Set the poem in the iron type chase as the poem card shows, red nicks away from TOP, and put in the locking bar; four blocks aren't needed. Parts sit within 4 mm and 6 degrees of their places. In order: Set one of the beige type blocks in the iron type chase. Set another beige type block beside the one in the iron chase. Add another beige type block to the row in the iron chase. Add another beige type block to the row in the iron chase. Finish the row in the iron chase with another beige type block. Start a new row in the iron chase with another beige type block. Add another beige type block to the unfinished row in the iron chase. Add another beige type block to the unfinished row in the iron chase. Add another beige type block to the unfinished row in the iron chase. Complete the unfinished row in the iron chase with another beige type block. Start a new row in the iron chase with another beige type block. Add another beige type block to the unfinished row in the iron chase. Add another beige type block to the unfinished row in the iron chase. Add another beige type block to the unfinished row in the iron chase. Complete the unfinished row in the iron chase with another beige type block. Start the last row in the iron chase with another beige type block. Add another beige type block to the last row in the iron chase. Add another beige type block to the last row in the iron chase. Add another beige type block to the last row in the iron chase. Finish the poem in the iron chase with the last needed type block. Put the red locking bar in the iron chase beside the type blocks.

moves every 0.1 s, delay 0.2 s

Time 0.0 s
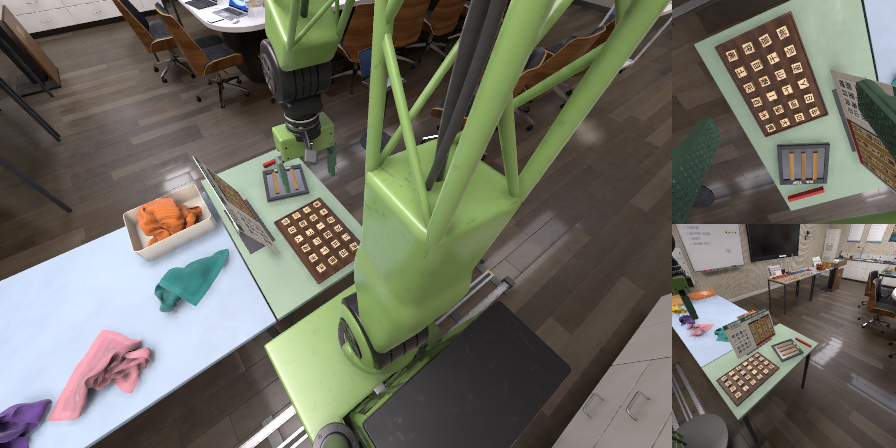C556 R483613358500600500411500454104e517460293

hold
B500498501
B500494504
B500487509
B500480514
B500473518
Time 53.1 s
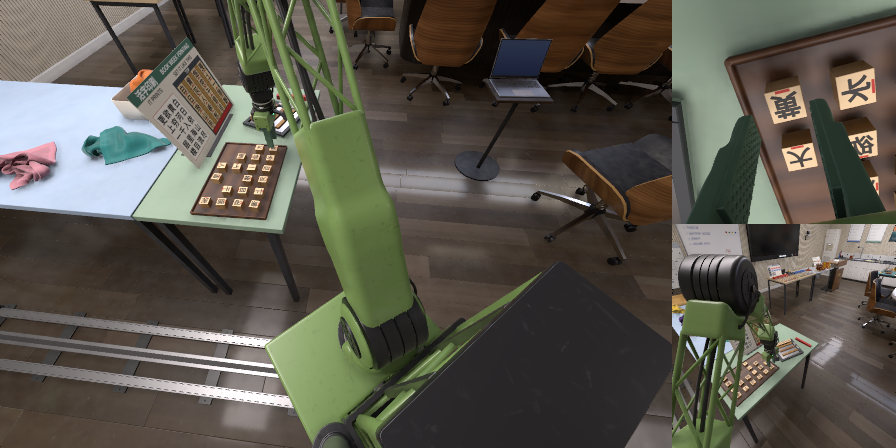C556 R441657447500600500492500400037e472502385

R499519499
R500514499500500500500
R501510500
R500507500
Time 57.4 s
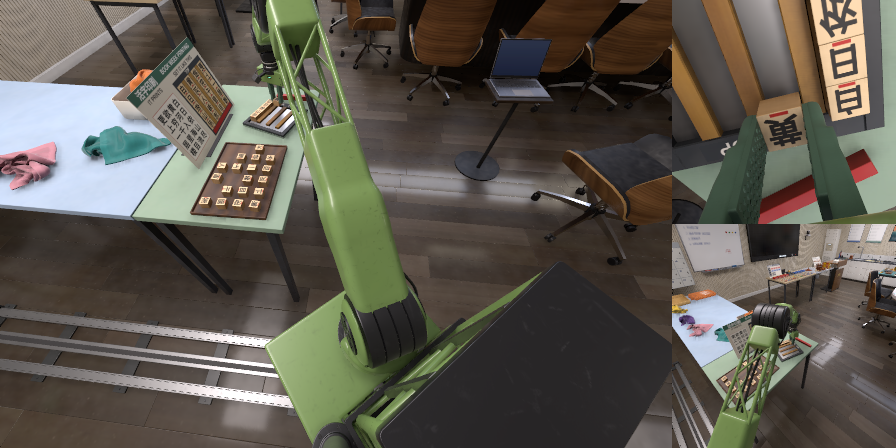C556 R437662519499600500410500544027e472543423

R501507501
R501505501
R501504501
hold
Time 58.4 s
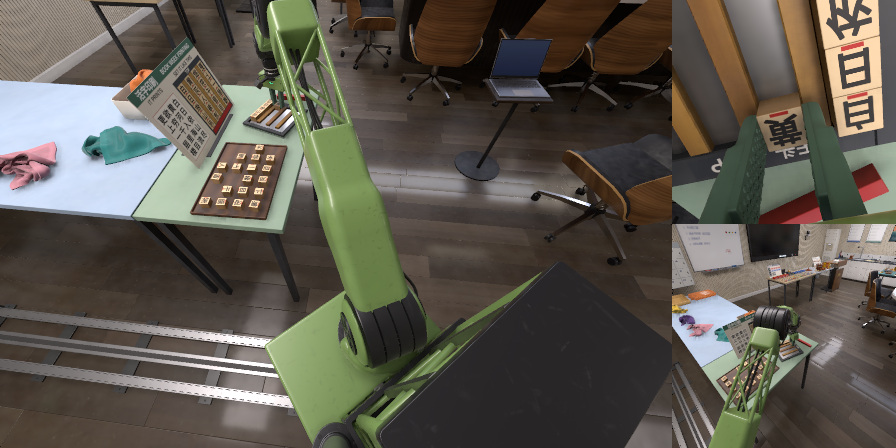C556 R437665519499600500410500544027e471546424

hold
R500493500
R500483500
R500475496500497500500
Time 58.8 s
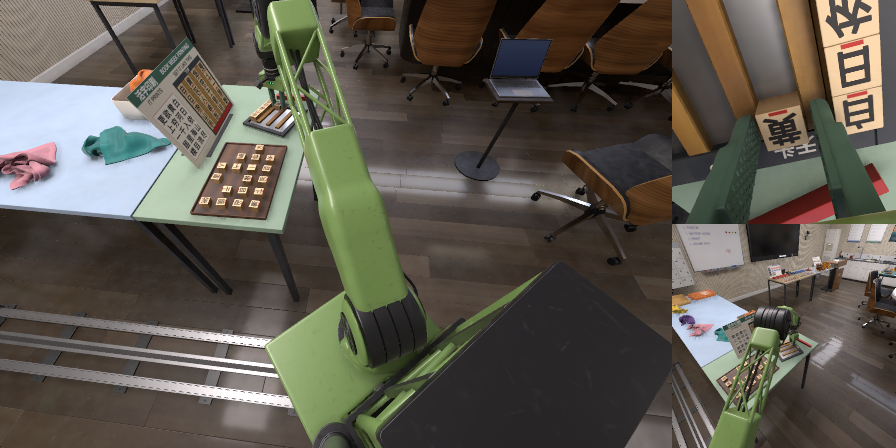C556 R437665519499600499410500544037e471545424

R500475489500492500500
R500480476500485499500
R500487462500477500500
R500493450500472500500
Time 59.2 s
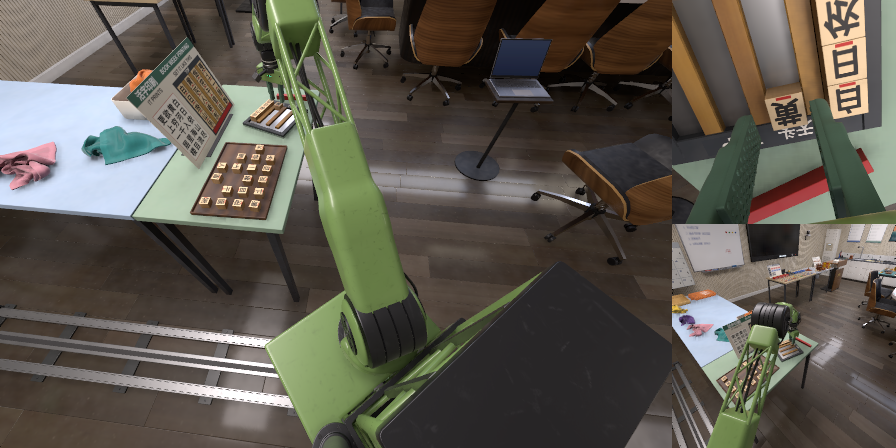C556 R437656516500600500407500536037e472537418

R501496441500471500500
R500497436500471500500
R501498435499471500500
R500499435499471499500
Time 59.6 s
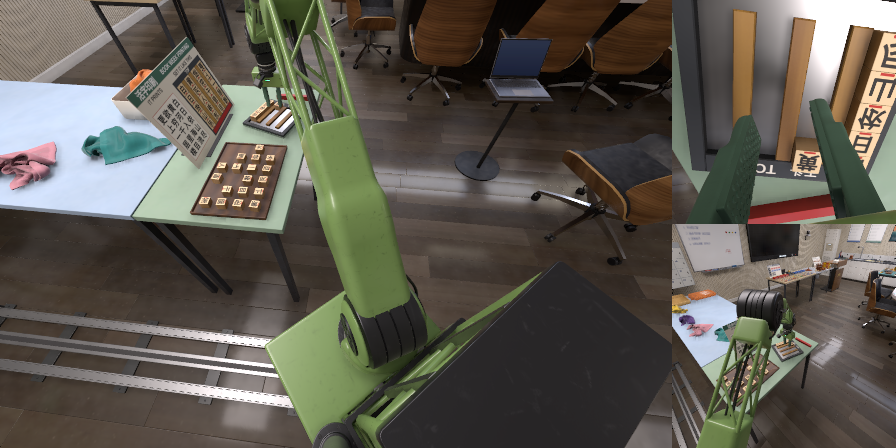C556 R437653490500600501400500491037e472520405

R501499435499471499500
R500499434499471500500
R500500435499471500500
R500501435500471500500
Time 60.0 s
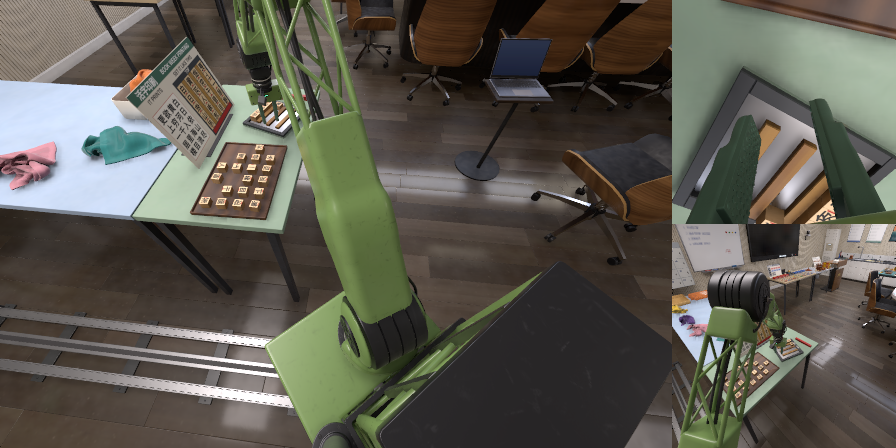C556 R437652463500600500413500450037e471506390

R500502435500471500500
R501502435499471500500
R500503435499471499500
R500504438499471499500
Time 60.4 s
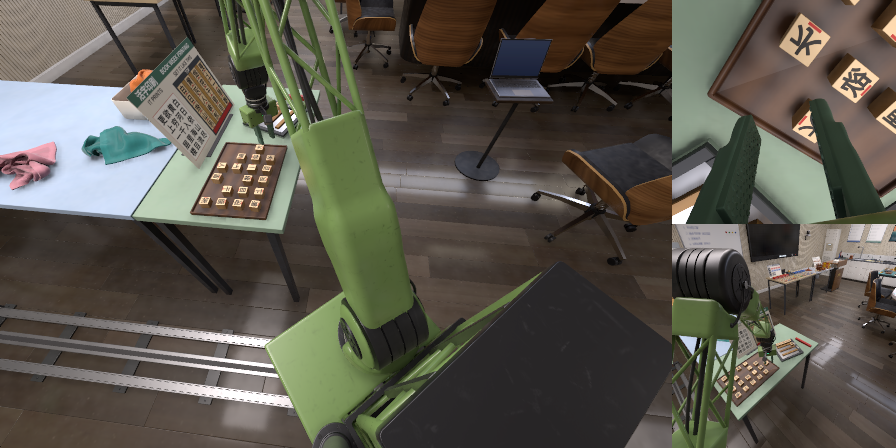C556 R437653438500600501438501421037e470496376

R500505444499471500500
R500506457499474500500
R500508470499481500500
R500508484499489500500
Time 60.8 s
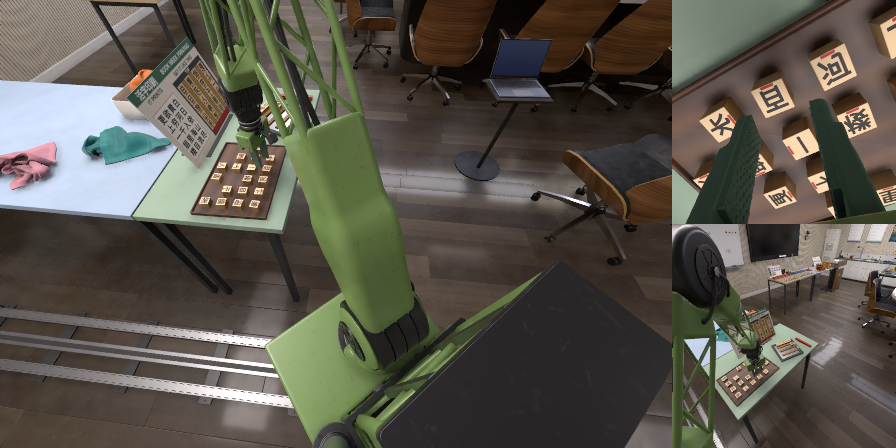C556 R437655411500600501481501402037e467490365

R500504494499495500500
hold
R500500500500500500500
hold
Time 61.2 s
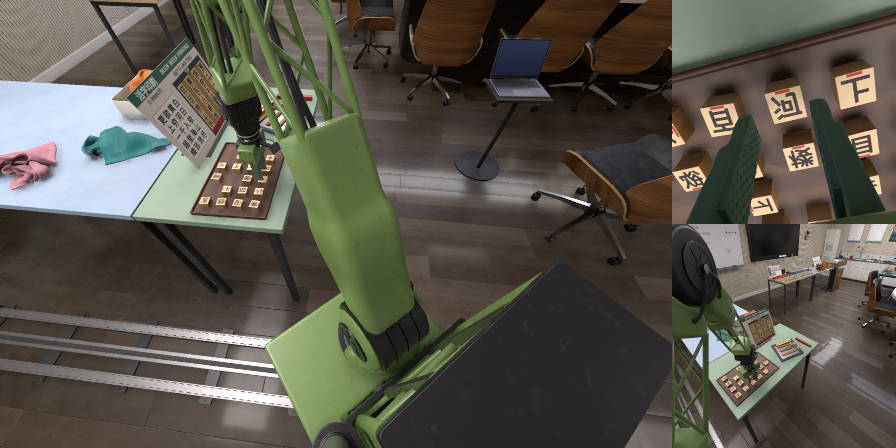C556 R437657407500600500491500400037e466490365

hold
R499509499
R499517499
R500519499
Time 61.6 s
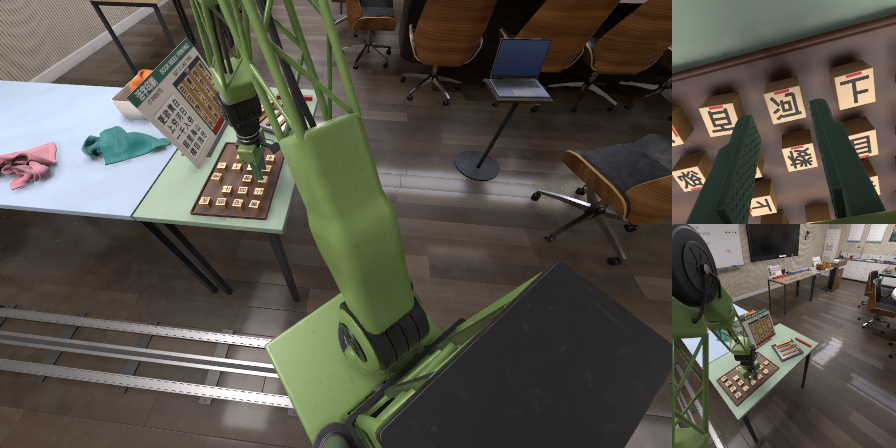C556 R437658407500600500491500400037e465491365

R501515499
R500510500
R500507500
R500503500
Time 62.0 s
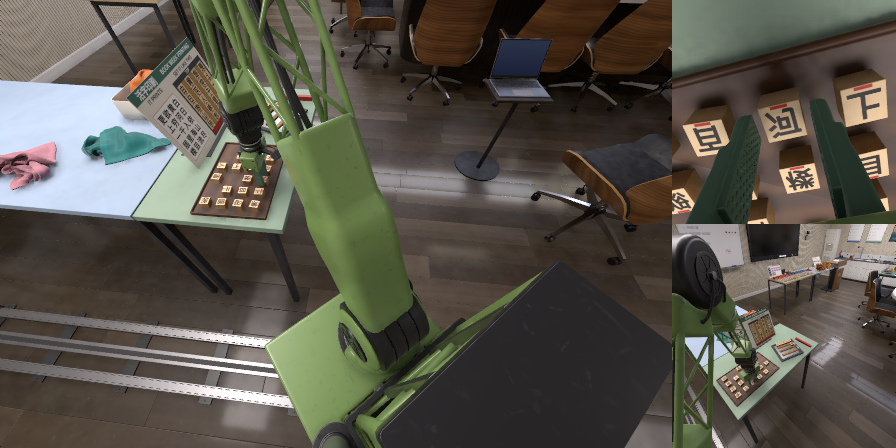C556 R437665407500600500491500400037e462495370

hold
hold
R500500500
R500500500500500500483
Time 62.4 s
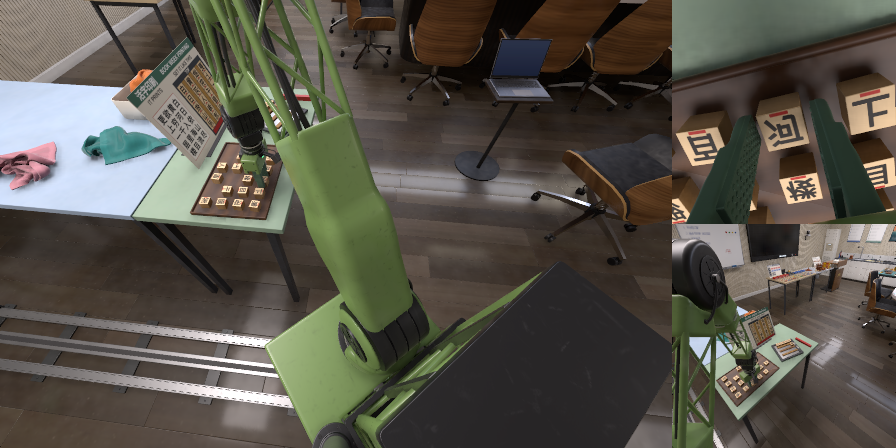C556 R437666407500600500491500400037e462496370

hold
hold
hold
R500499500
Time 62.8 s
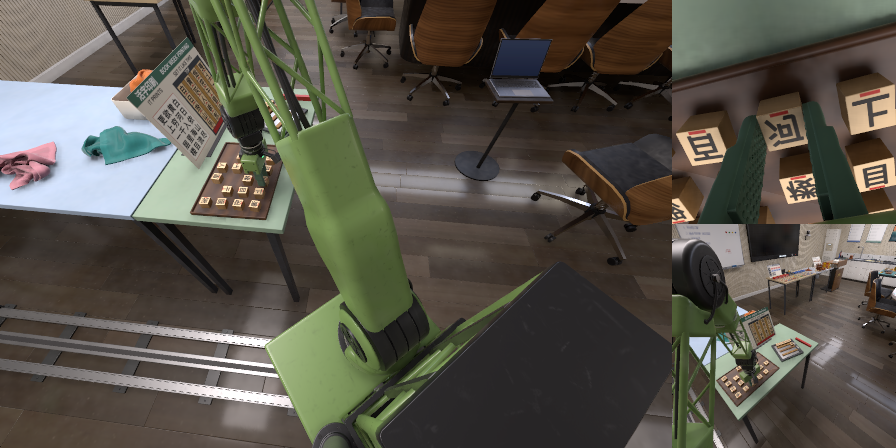C556 R437666407500600500491500400027e462496370

R500489500
R500479501500501500504
R500474507500506500500
R499476516500512500500
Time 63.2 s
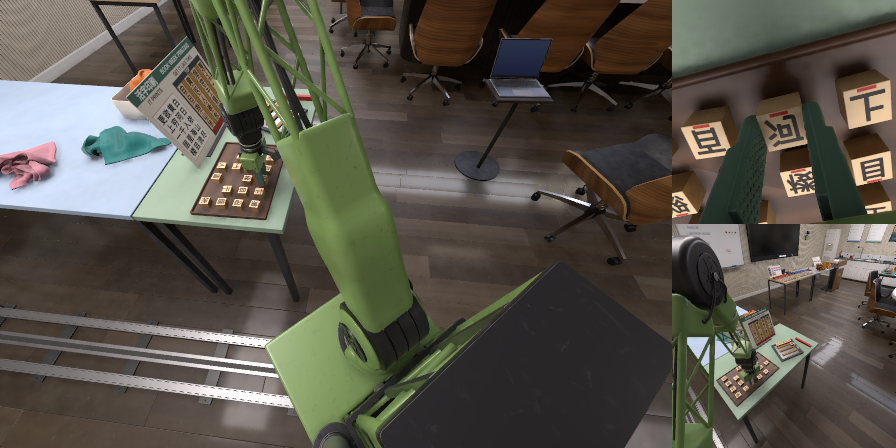C556 R437660407500600500490500401027e464493367

R499484529500519500500
R499491541500525500500
R498497553500529500500
R498497558500529500500
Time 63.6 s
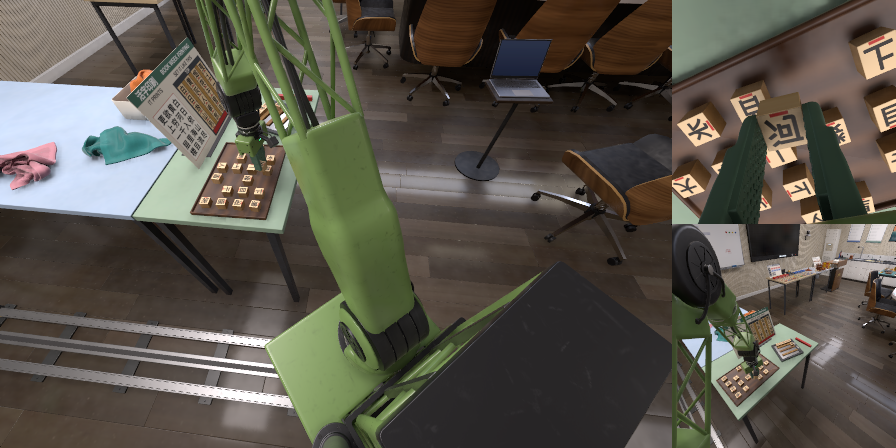C556 R437654418500600500465500406027e468491368

R498498561500529500500
R498498561501529500500
R497499562501529500500
R498500562501529500500
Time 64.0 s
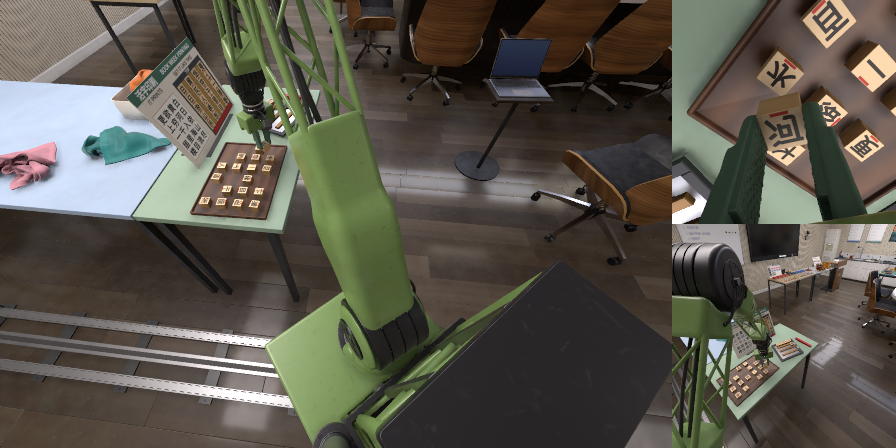C556 R436653443500600499429499430027e470499380

R498501561501529500500
R498500561501529500500
R497501561501529500500
R497503561501529500500
